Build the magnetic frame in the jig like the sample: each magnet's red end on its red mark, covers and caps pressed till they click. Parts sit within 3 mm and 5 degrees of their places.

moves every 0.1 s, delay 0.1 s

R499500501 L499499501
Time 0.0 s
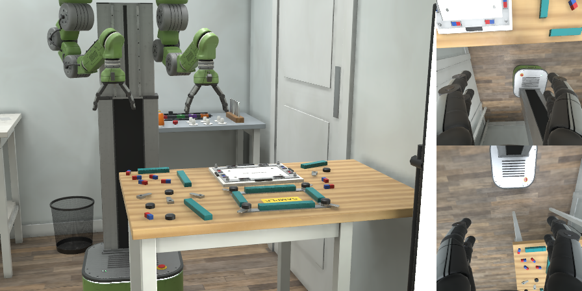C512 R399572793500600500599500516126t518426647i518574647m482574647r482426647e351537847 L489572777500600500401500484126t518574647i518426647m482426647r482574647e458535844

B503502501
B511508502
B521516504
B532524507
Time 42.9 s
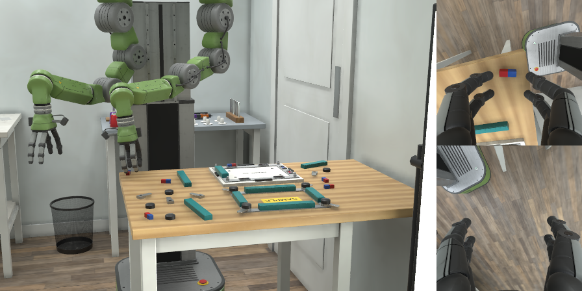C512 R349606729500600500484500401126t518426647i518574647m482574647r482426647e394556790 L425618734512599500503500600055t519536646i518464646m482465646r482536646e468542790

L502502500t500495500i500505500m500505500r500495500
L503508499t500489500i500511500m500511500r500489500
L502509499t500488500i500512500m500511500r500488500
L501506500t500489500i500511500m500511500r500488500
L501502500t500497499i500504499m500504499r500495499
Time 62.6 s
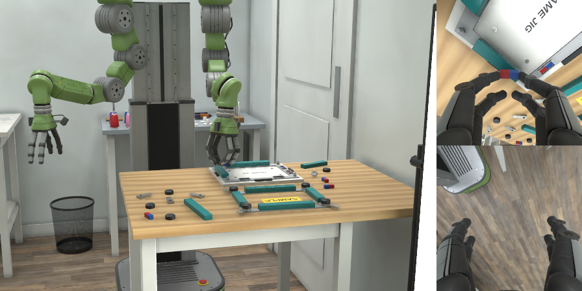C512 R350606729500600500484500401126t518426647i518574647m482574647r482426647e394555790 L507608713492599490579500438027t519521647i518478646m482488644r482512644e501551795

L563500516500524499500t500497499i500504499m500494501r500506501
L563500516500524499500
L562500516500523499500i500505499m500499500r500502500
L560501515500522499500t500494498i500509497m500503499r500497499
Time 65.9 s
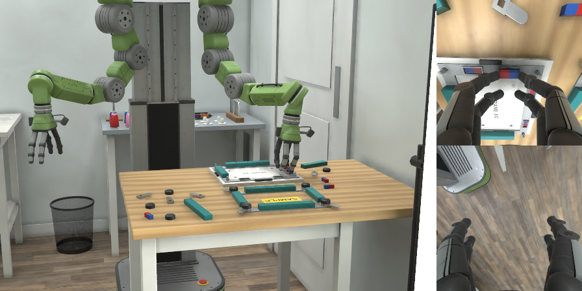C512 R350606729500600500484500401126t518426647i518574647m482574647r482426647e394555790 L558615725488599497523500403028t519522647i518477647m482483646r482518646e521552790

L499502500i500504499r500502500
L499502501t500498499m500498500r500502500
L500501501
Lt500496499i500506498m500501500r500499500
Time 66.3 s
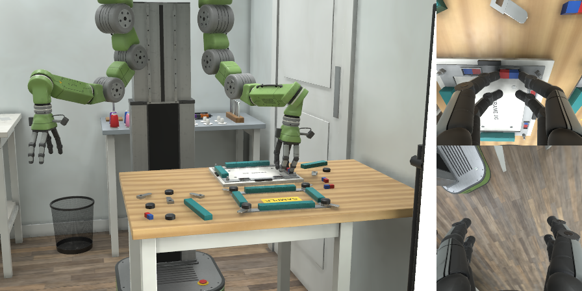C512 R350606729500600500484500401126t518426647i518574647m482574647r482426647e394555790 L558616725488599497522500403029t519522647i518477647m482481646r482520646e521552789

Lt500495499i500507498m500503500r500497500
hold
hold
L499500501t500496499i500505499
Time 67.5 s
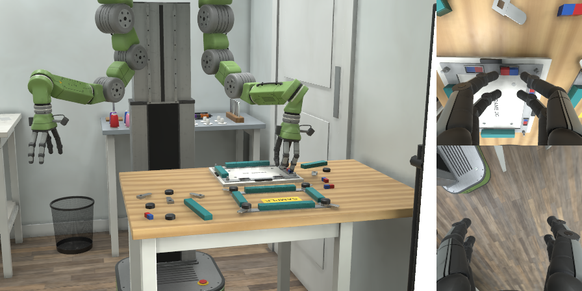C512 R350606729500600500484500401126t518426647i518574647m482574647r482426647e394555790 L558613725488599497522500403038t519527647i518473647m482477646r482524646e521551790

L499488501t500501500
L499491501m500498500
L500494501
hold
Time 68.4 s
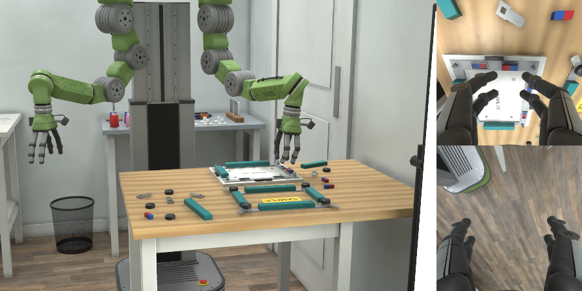C512 R351606728500600500485500401126t518426647i518574647m482574647r482426647e394555790 L559608726488599497523500403041t519529647i518472647m482472646r482528647e521550790

B503504548
B504505559
B505505566
L501500501 B505504568
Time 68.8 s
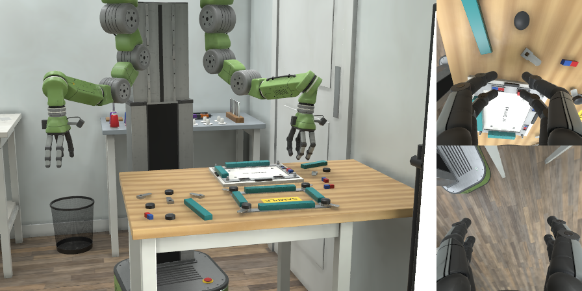C512 R369606714500600500500500400126t518426647i518574647m482574647r482426647e402555783 L575608743489599496538500407041t519529647i518472647m482472646r482528647e528550799

B504504565
B503504557
B502504545
B502502531
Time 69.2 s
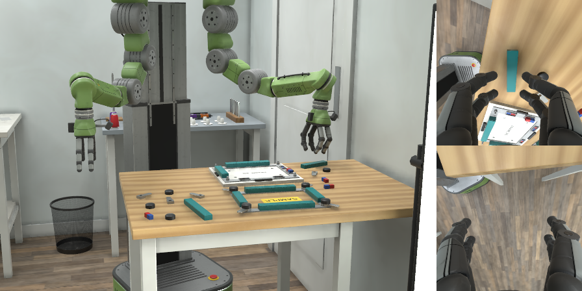C512 R394606701500600500519500402126t518426647i518574647m482574647r482426647e414555775 L592608767489599493554500416041t519529647i518472647m482472646r482528647e534550814

B502501514
B506500502
B516500499
B529500500
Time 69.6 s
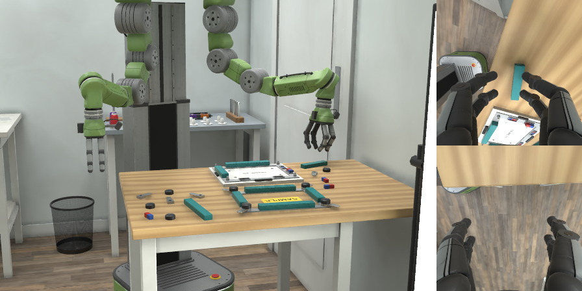C512 R400606698500600500522500403126t518426647i518574647m482574647r482426647e418555772 L595608772490599493557500418041t519529647i518472647m482472646r482528647e536550819

B540500500
B546500499
B549500500
B548500500
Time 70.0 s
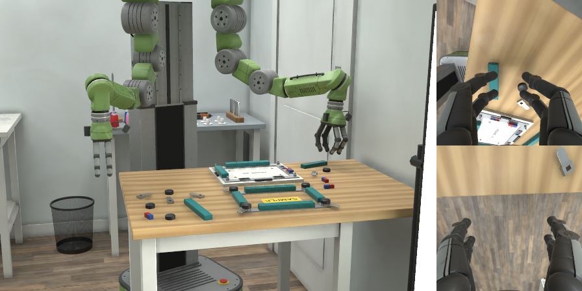C512 R410606684500600500522500403126t518426647i518574647m482574647r482426647e427555759 L605608757490599493557500418041t519529647i518472647m482472646r482528647e545549806

B542500500
B534500500
B523500500
B511500500
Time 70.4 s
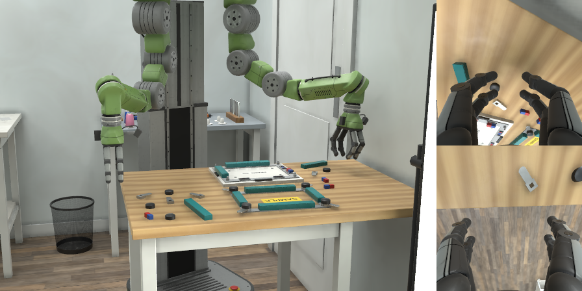C512 R421607669500600501523501403126t518426647i518574647m482574647r482426647e438555745 L616608743490599493557500418041t519529647i518472647m482472646r482528647e556550791

hold
hold
hold
hold
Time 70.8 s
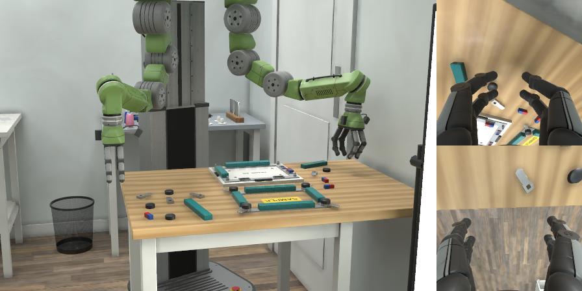C512 R421606669500600500522500403126t518426647i518574647m482574647r482426647e440555743 L616608743490599493557500418041t519529647i518472647m482472646r482528647e557550789

hold
hold
hold
hold
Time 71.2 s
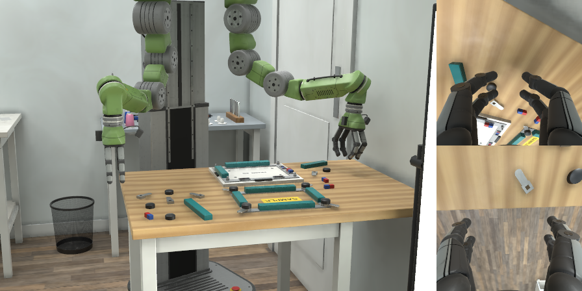C512 R421607668500600501522501403126t518426647i518574647m482574647r482426647e440555742 L616608742490599493557500418041t519529647i518472647m482472646r482528647e558549788

hold
L498499498500498500500t500504500i500496500m500495500r500505500
L496499491500494500500t500507500i500492500m500492500r500508500
L490500477500485500500
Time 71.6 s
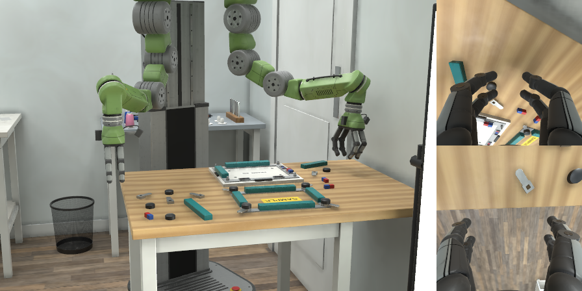C512 R421606669500600500522500403126t518426647i518574647m482574647r482426647e440555742 L616608741490599493559500419044t519531647i518470647m482470646r482530647e558549788

L484500463500476500500
L478499452500469500500
L475499446500465500500
L474499443499463499500
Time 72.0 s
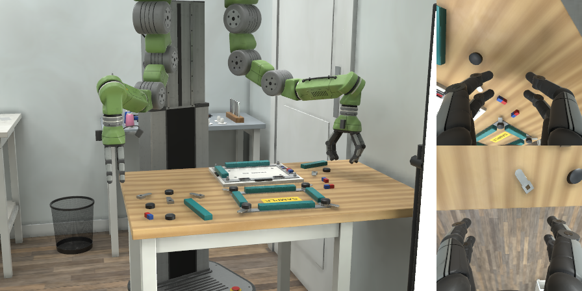C512 R421606668500600500522500403126t518426647i518574647m482574647r482426647e440555742 L608608724493599490585501447056t519536647i518464647m482464646r482535647e556548783

L474500443499463499500
L474501443499463500500
L475504445499464500500
L479508454499469500500
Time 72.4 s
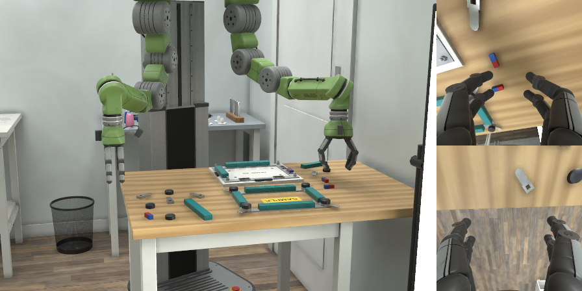C512 R421606668500600500522500403126t518426647i518574647m482574647r482426647e440555742 L597609699500599488600500499056t519536647i518464647m482464646r482536647e553544771

L484512465499476500500
L491514480499486500500
L496515492499494500500
L499512500
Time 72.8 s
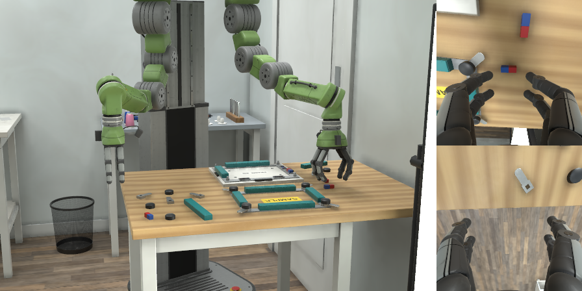C512 R421607668500600500522500403126t518426647i518574647m482574647r482426647e440555742 L592615685504599489596500529056t519536647i518464647m482464646r482536647e552539760

L500508502
L501504502
hold
hold
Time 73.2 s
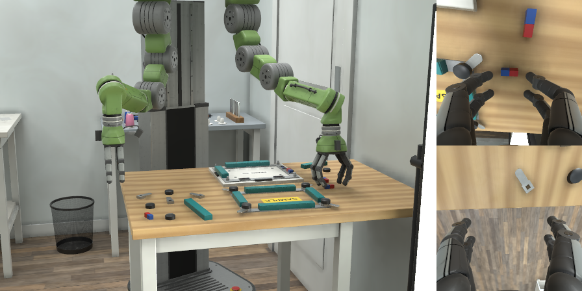C512 R421606668500600500522500403126t518426647i518574647m482574647r482426647e440555742 L592618685504599488596500529056t519536647i518464647m482464646r482536647e552540759

hold
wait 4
L500504501t500494500i500506500m500505500r500494500
L500509501500501500500t500489500i500512500m500511500r500489500
L500508501t500488500i500512500m500512500r500488500
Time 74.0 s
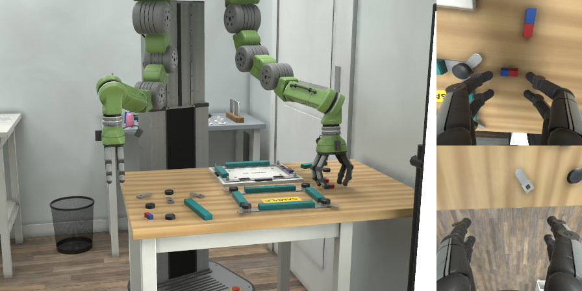C512 R421606668500600500522500403126t518426647i518574647m482574647r482426647e440555742 L592618685504599488596500529056t519536647i518464647m482464646r482536647e552540759

L500503501t500490500i500511500m500512500r500489500
Lt500497499i500506499m500505499r500495499
Lt500493498i500513497m500510498r500489497
Lt500488496i500519494m500515495r500484494
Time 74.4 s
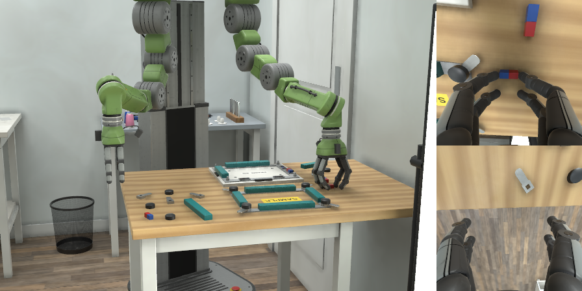C512 R421606668500600500522500403126t518426647i518574647m482574647r482426647e440555742 L592621685503599488596500528031t519522647i518476647m482477646r482522647e553540758

Lt500487496m500515495r500484494
Lr500490497
Lt500489497m500504499
L500497502t500491497i500514496m500498501r500502502
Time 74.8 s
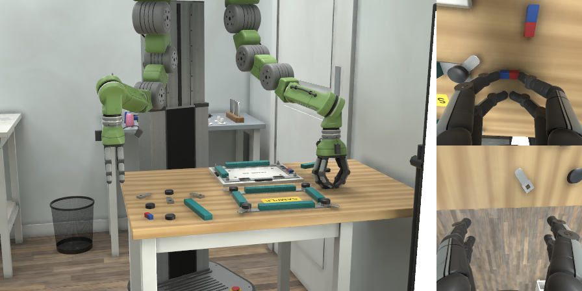C512 R421606668500600500522500403126t518426647i518574647m482574647r482426647e440555742 L592621685503599488596500528027t519521646i518478646m482492641r482507641e553540758

L499492502t500493498i500512497m500495502r500505502
L497485502t500494499i500509498m500493503r500507503
L491481505t500496499i500507499m500492503r500507503
L479479512500501500500t500496499i500505499m500494502r500506502
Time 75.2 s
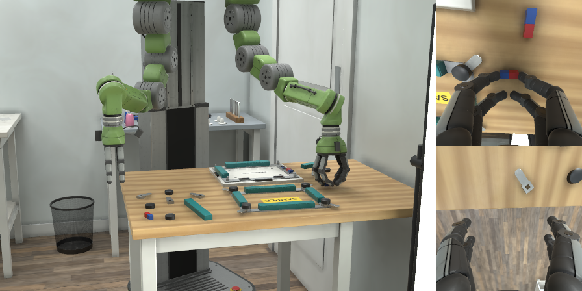C512 R421606668500600500522500403126t518426647i518574647m482574647r482426647e440555742 L591618686503599488596500529028t519521646i518478646m482488643r482510643e552540759

L467479518500502500500t500497499i500504499m500495501r500505501
L456483524500502500500i500504499m500496501r500504501
L450489527500502500500t500498499r500503501
L448496528501502501500t500495499i500507498m500501500r500499500
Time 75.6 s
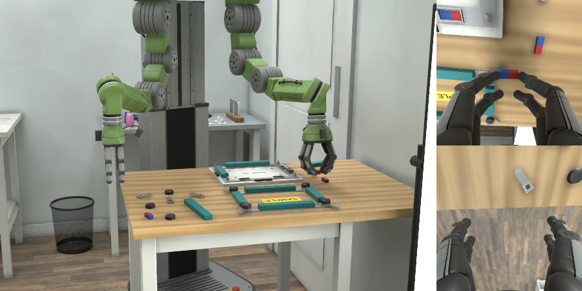C512 R421606668500600500522500403126t518426647i518574647m482574647r482426647e440555742 L578609692504599488596499527029t519522647i518477647m482482645r482517645e543545770

L450500526501502501500t500493498i500509498m500504499r500496499
L458505522501502501500t500492498i500511497m500506498r500494498
L467510518t500493498i500510497m500504499
L480512511500501501500t500495499i500508498m500501500r500500499
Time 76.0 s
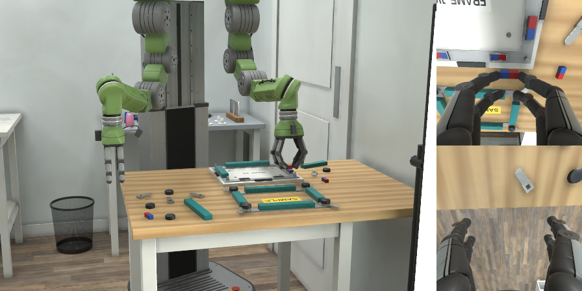C512 R421606668500600500522500403126t518426647i518574647m482574647r482426647e440555742 L558609703504599488597499524028t519521647i518477647m482484645r482515645e532549784

L491512505t500496499i500506498m500497501r500503501
L498509502t500497499i500505499m500495501r500505502
L500507501t500497499i500504499m500495501r500505502
Lt500498499i500503499m500496501r500504501
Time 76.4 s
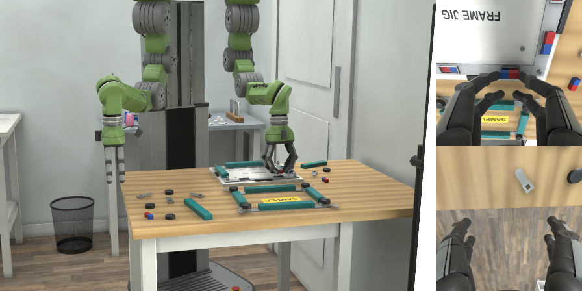C512 R421606668500600500522500403126t518426647i518574647m482574647r482426647e440555742 L552613706503599488597500523028t519521647i518477647m482484645r482514644e529551788

hold
Lt500496499i500505499m500501500r500500499
Lt500493498i500509498m500505499r500495499
Lt500491497i500513496m500508497r500492497
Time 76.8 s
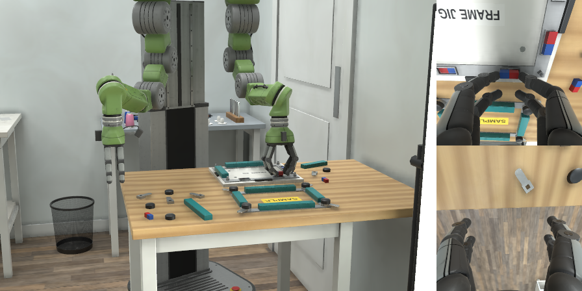C512 R421606668500600500522500403126t518426647i518574647m482574647r482426647e440555742 L552615706503599488597500523029t519522647i518477647m482480646r482519646e530551787

L500500500
L501501499500501500500i500511497m500503499r500496499
L501501499t500494499i500509498m500499501r500501501
Lt500495499i500508498m500497502r500503502
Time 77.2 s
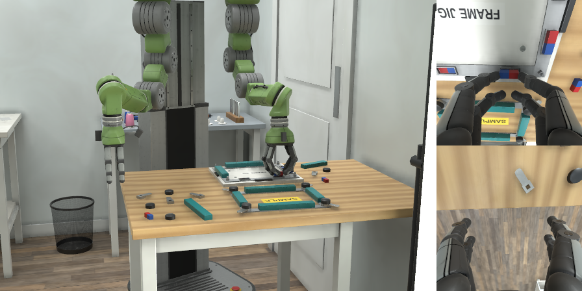C512 R421606668500600500522500403126t518426647i518574647m482574647r482426647e440555742 L552615705503599488597500523027t519521646i518477647m482487643r482511643e530551787

Lt500496499i500507499m500496502r500505502
L500500501t500496499i500506499m500496502
Lt500497499i500505499m500496501r500504501
hold
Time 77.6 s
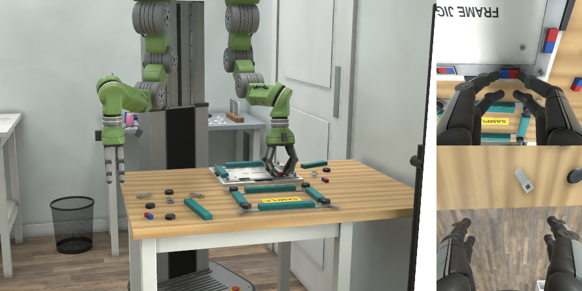C512 R421606668500600500522500403126t518426647i518574647m482574647r482426647e440555742 L552615705503599488597500522028t519521647i518477647m482483646r482515645e530551787

Lt500498499i500504498m500497500r500503500
L501499502i500504499
L501500502r500502500
L501501502t500495499i500506499m500502500r500498500
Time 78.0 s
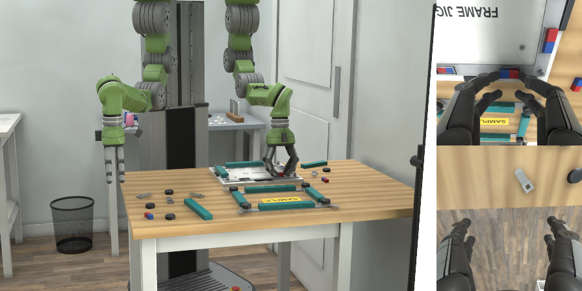C512 R421606668500600500522500403126t518426647i518574647m482574647r482426647e440555742 L553615705503599488597500522029t519522647i518477647m482480646r482519646e530551787

L501501501500499500500t500492498i500511497m500507498r500493498
L500501501t500491497i500513496m500508497r500492497
L500501501t500493498i500511497m500505499r500495499
Lt500495498i500509497m500499500r500500501
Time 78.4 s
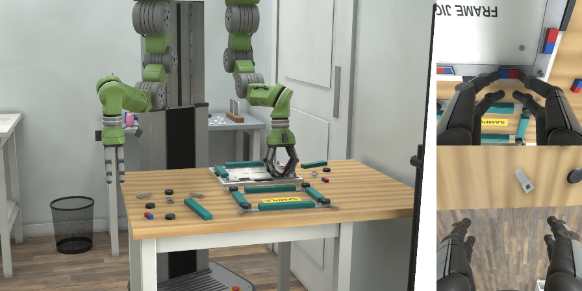C512 R421606668500600500522500403126t518426647i518574647m482574647r482426647e440555742 L553616705503599488597500523028t519521647i518477647m482485645r482514644e530551787

L500500501t500496499i500507498m500496502r500504502
Lt500497499i500506498m500495501r500505501
Li500505499m500496501r500504501
L500500501t500497499i500504499m500497501r500503501
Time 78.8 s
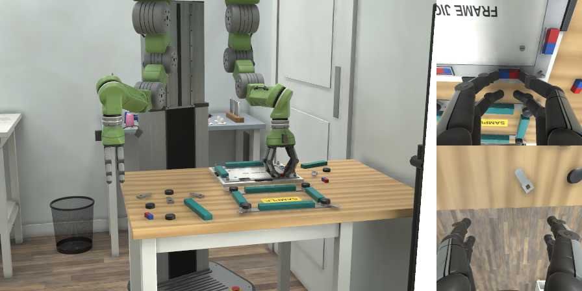C512 R421606668500600500522500403126t518426647i518574647m482574647r482426647e440555742 L553616705503599488597500523028t519521647i518477647m482483645r482516645e530551787

hold
Li500505499
hold
Lt500498500i500503500
L500500501t500499500i500501500
Lt500501500i500499500m500499500r500501500
